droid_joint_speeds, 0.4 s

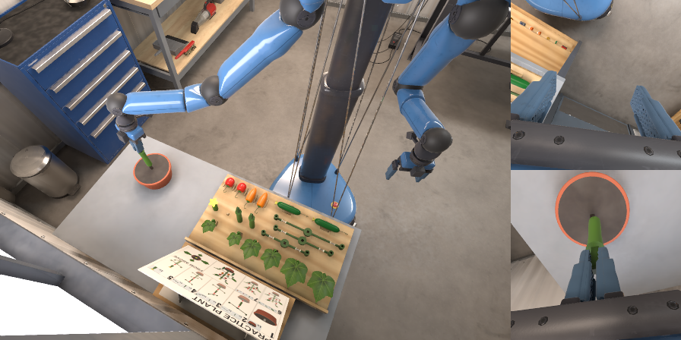R joints 76 39 55 5 -90 -47, 248 -788 238, 11 -6 -99, 48 88 0, 9. L joints 0 -24 136 0 -112 0, 274 216 244, 0 0 -100, 0 100 0, 94. Torso joints 845. Base. Camera 813 -245 1158, -49 -7 -87, -11 99 -2

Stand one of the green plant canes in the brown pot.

[0.01, 0.03, -0.12, 0.00, 0.09, -0.01, 1.00, 0.00, 0.00, 0.00, 0.00, 0.00, 0.00, 0.00, 0.000, 0.000, 0.000, 0.000]
